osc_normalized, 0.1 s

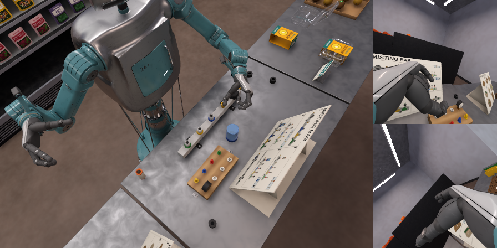R 278 -468 501, 86 51 6, 51 -86 2, 96, tips 15 -12 123, 21 106 124, 4 106 125. L 508 45 260, 5 -87 -49, -97 6 -22, 36, tips 16 -8 121, 16 -73 108, 6 -44 74. Base. Camera 775 -449 1049, -39 35 -85, 76 64 -9

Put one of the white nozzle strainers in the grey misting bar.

[0.000, 0.000, 0.000, 0.000, 0.000, 0.000, -1.00, 0.000, 0.000, 0.000, 0.000, 0.000, 0.000, 0.000, 0.000, 0.000, 0.045, -0.066, -0.115, 0.188, -0.003, -0.062, 0.49, -0.001, -0.013, -0.010, 0.000, 0.000, 0.000, 0.000, 0.000, 0.000, 0.000, 0.000, 0.000]
